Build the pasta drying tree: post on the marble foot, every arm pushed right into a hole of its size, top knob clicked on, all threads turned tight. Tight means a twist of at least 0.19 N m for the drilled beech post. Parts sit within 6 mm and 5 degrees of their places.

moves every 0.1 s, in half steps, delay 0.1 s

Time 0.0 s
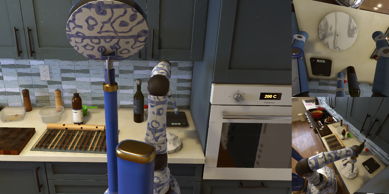C522 R524662603500600500407500536142t500418647i571541647m429541647e514596522

hold
R500494500
R500480500e500482500
R500464500e500464500
R500454500e500456500
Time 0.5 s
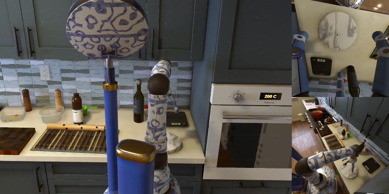C522 R524658603500600500407500536142t500418647i571541647m429541647e514592522

R500456500e500458500
R500464500e500458500
R500480500e500472500
hold
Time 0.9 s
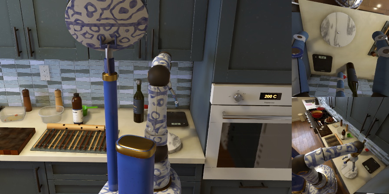C522 R524650603500600500407500536142t500418647i571541647m429541647e514584522

hold
hold
hold
hold
B498503500
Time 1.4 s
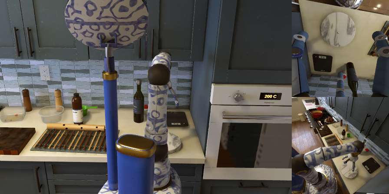C522 R524650603500600500407500536142t500418647i571541647m429541647e514584522

B494509500
B489517500
B485524500
B483529500
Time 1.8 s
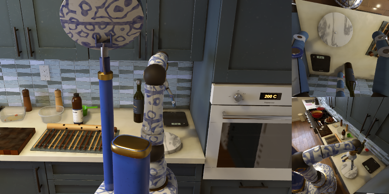C522 R514650601500600500407500536142t500418647i571541647m429541647e506584520

B482530500
B482529500
B485524500
B489518500
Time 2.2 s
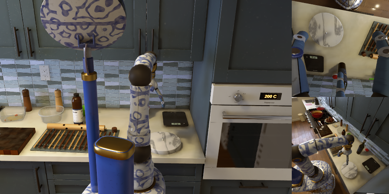C522 R502650599500600500407500536142t500418647i571541647m429541647e492584518

B494510501
B497505502
B498507505
B497513510
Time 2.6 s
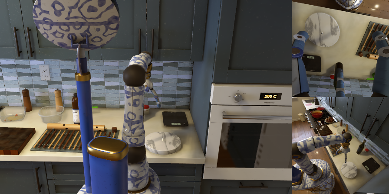C522 R497650599500600500406500535142t500418647i571541647m429541647e488584517

B496520515
B495526519
B494531523
B493536527
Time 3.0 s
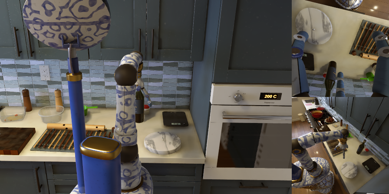C522 R481650601500600499405500530142t500418647i571541647m429541647e476584520

B491540530
B490542532
B490543532
B491544533
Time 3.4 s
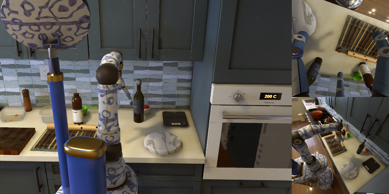C522 R454650603500600499402500521142t500418647i571541647m429541647e456584521

B491544533
B491541531
B491538529
B492535526
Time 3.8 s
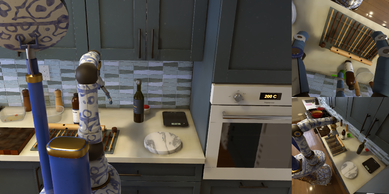C522 R423650602500600499401500511142t500418647i571541647m429541647e436584521

B494530522
B495524518
B496518514
B498512509
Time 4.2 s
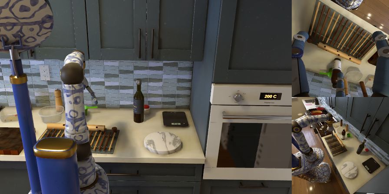C522 R408650601500600500400500506142t500418647i571541647m429541647e424584520

hold
hold
hold
hold
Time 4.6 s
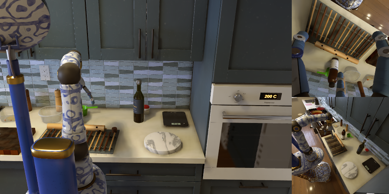C522 R407650601500600500400500506142t500418647i571541647m429541647e422584520

hold
hold
hold
hold
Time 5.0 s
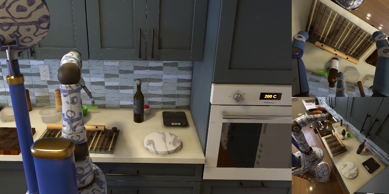C522 R407650601500600499400500506142t500418647i571541647m429541647e422584520

R474508500t500503500i498499500m502499500
R445520502t500508500i493496500m507496500
R418544508t500512500i490494500m510494500
R406566516t500511500i491495500m509495500
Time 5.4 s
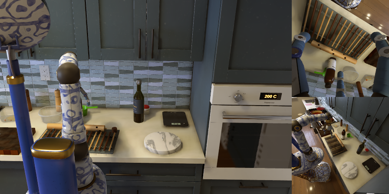C522 R397655601500600499400500506132t500426647i564537647m436537647e420585523

R408582530500494500500t500508500i491495500m509495500
R423590543500482500500t500506500i491495500m509495500
R449592556498454504500t500505500i491495500m509495500
R474588565496428505500t500505500i491495500m509495500
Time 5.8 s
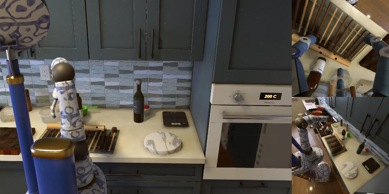C522 R380676611500600497402500483106t500437647i552530647m448530647e410589538

R498578569494414504500t500506500i491495500m509495500
R514570569493410506500t500507500i491494500m509494500
R527562568492410508500t500508500i491494500m509494500
R536556568492410508500t500508500i496498500m504498500
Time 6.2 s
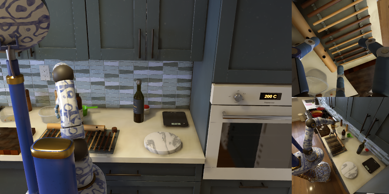C522 R382689624500600491427494432087t500444647i543524647m457524647e407598556

R544550569493410510500t500508500i496498500m504498500
R548546569493412512500t500508500i497498500m503498500
R546534559495426511500t500499500i499499500m501499500
R537520546497444507500t500508499i488493498m512493498
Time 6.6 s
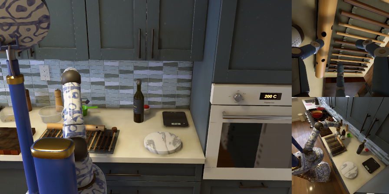C522 R391699637499599485480485403076t500452647i539522647m461522647e412609572

R522508525500468504500t500503500i499500500m501500500
R510504511501488503500t500507499i492496498m508496498
Rt500501500i504503500m496503500e494500499
hold
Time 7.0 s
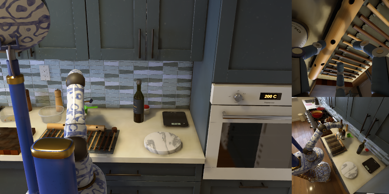C522 R394700641499599484495484401063t500457646i533519646m467519646e413612575

hold
R501498498
R500502500
R496526505
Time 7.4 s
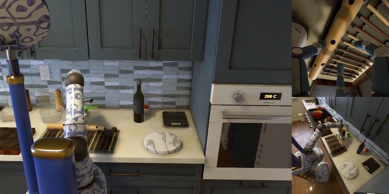C522 R394701641499599485495485401070t500457647i537522646m463522646e412612575

R494552508
R495564507
R498560504500498500500
R499538502
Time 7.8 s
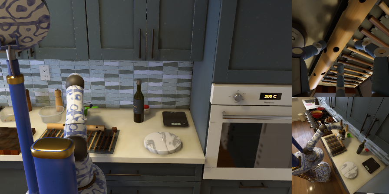C522 R393713642499599484496484401071t500457647i537522646m463522646e411617579

Rt500503500i498499500m502499500
Rt500505500i496497500m504497500
Rt500505500
Rt500505500i496497500m504497500
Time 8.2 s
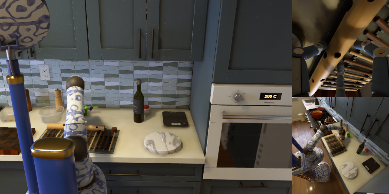C522 R393715642499599484496484401063t500461647i534520646m466520646e411618580

Rt500505500i496498500m504498500
Rt500501500i496498500m504498500
Ri496498500m504498500
Ri496498500m504498500
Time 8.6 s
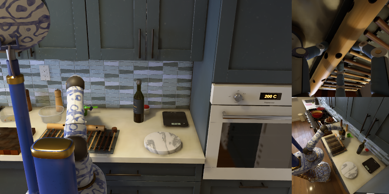C522 R393714642499599484496484401057t500462647i531518646m470518646e411618580

Ri496497500m504498500
Ri496497500m499500500
Ri496497500
Ri496497500
Rt500501500i496496500
Ri496496500
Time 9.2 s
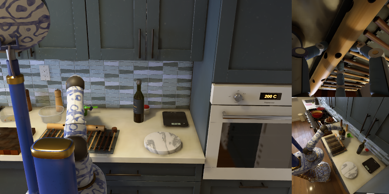C522 R393714642499599484496484401053t500461647i525516647m470518646e411618580

Ri495496499
Ri495495499
Ri495495499
Ri495495499
hold
Ri495495499
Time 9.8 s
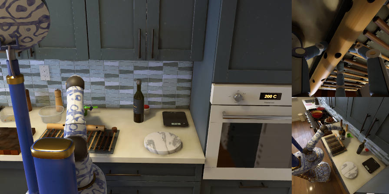C522 R393714642499599484496484401051t500461647i522515647m470518646e411618580

hold
Ri495495499
Rt500512497i487490494m512493496
Rt500523493i475483485m525485489
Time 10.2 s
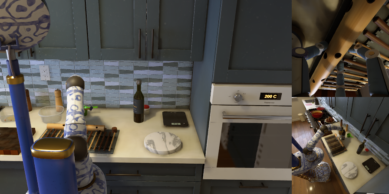C522 R393714642499599484496484401048t500462647i520515647m472516646e411618580

Rt500531487i467478475m533481481
R500492500t500531487i475478479m523483486
R500482500t500535485i485477486m512483492
R500468500t500532487i492476490m506483495
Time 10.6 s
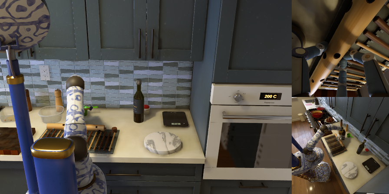C522 R393713642499599484496484401030t500463647i503514640m490514640e412617579

R504454495501502498500i493475490m505482495
R520442478501500492500i493474489m505481493
R539434456501498483500t500533486i494474488
R555432439500498476500i496473489m504481492
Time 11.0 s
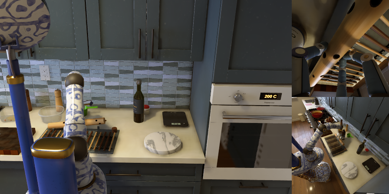C522 R397702638506599485495485401029t500462647i502513641m489512642e412610573

R564434428499498471500
R571440426499498467500i498473490m503481494
R576442426501498463500i500472490m502481494
R580444430501498463500
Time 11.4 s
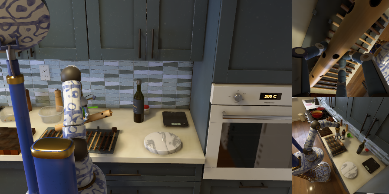C522 R413689623528595486493488401029t500461647i502512641m489512642e412597558

R584448432499498462500i502472491m500481495
R587452435498496460500
R590454439500496459500i502472492m499480495
R595454443501494457500t500535485i502473492m498479494
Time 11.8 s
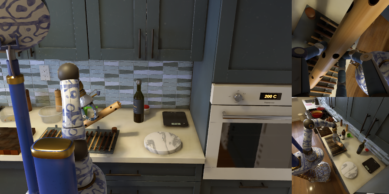C522 R435677608557581489493491401029t500461647i502511642m489511642e414590544

R598456449499492456500
R602458457500490454500
R603460464502490455500i504474492
R606460472504488456500
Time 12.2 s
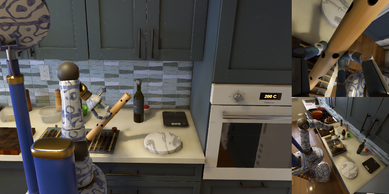C522 R455669600578562494497494400029t500460647i502510641m488510642e418587535

R609462480505488454500
R612466488505486454500
R613468497505486454500
R613470506506484457500
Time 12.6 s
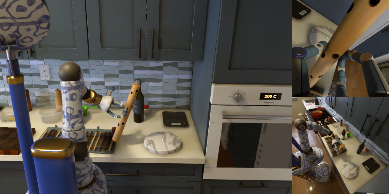C522 R482660598595531505506497400029t500460647i502510641m488510641e420586532

R611472516507482459500i505475494m499480495
R611474524508482462500e507512544
R610478533508482466500
R609480541507480475500
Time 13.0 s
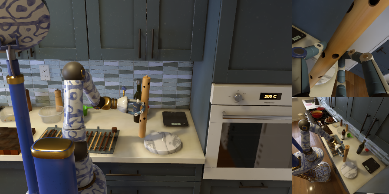C522 R506655604598505518518500402029t500460647i502510642m488510642e423589542

R602486542505480485500
R570504530501482492500
R533520514502486496500
R509516504501490498500
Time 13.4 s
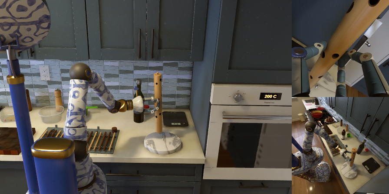C522 R519656610596500528528500404029t500460647i502510642m488510642e427593550

R504506502
hold
hold
hold
hold
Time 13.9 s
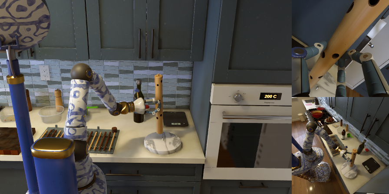C522 R519657610595500530530500405029t500460647i502510642m488510642e427593551

R507492488494500504500
R517488477491500507500
R521492472491500507500
R519502476493500506500
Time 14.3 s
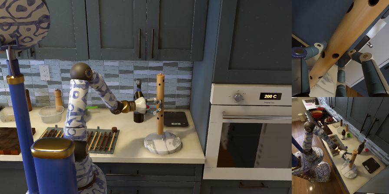C522 R522655606595505530530496405029t500460647i502510642m488510642e428591546

R515512485
R511516494499500502500
R506512501
R502504501
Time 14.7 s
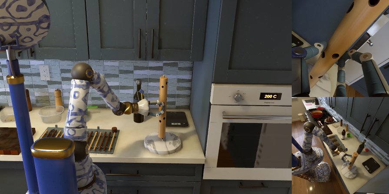C522 R525658604595507530530494405029t500460647i502510642m488510642e429591547

R501500498
hold
hold
hold
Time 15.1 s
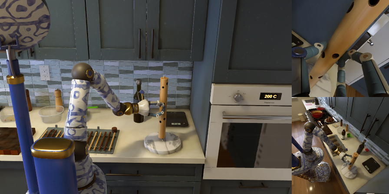C522 R525659604595507530530495405029t500460647i502510642m488510642e429591547

R502500501
R506500501
R504500500
hold
hold
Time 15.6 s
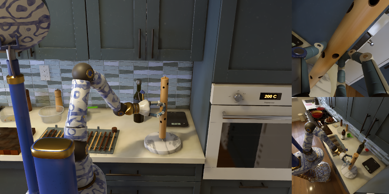C522 R526659604595507530530495405029t500460647i502510642m488510642e430592547

hold
R502504501
R504508500
R504510500
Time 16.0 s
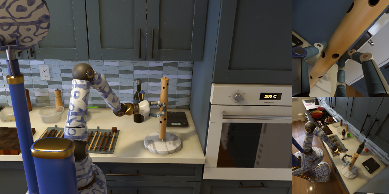C522 R526660604595507530530495405029t500460647i502510642m488510642e430592549

R503508499
R503506499
R503506499
hold
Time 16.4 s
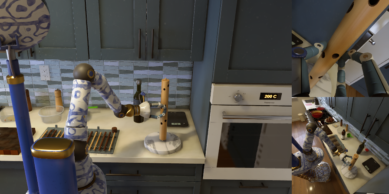C522 R527662604595507530530495405029t500460647i502510642m488510642e430593550

hold
hold
hold
R498506499501500498500t500534486i506477495m497482496
R496512500t500530489i508480497m494485498
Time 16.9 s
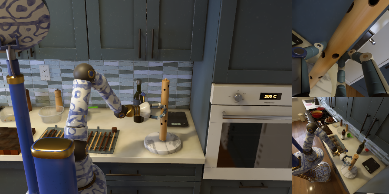C522 R527663604595507530530495405029t500460647i502511642m488510642e431593551

R497514501499498497500t500527491i509482498m492488499
R498512499501502498500t500525493i509485499m491490500
R498510499500518500500t500524493i508486499m490492501
R496508500499536502500t500522495i497491496m500497499
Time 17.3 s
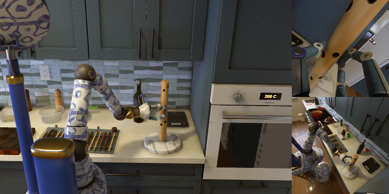C522 R526664605597505522522495403032t500459647i506510643m484510643e430595555

R494504504499552502500t500520495i497492496m505497497
R495502507500564500500t500519496m507498497
R494502508500572500500i499492497m504497498
R494504508499572502500i500492498m501497499
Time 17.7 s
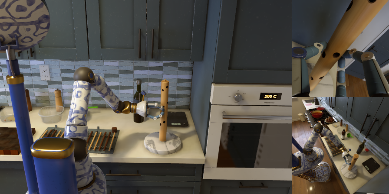C522 R525664606598505483483496402030t500459647i505511642m488511641e427605569

R497504507499560502500m499497500
R498504506499546502500t500514498i498495499m499498500
R500504500499528502500t500504499i499498499m500499500
Rt500499500i500500499m500501500
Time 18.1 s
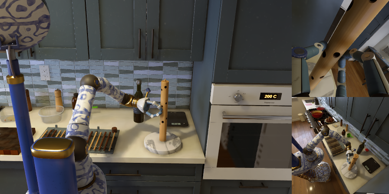C522 R524665607587506451451495413031t500459647i506512642m488511641e431617579

Rt500499500i501500500m499501500
Rt500499500i502501500m498501500
Rt500499499i503501500m497501500
Rt500496499i508503501m492504501
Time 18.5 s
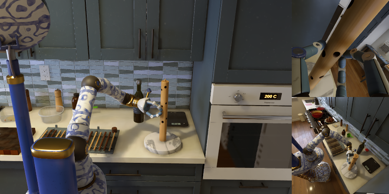C522 R524665606587506450450495413036t500456647i507512642m486512641e431617580

Rt500493500i519506504m483507504
Rt500494499i524508504m483507504
Rt500499500i520506503m486505503
R497500501t500503500i513504502m492503502
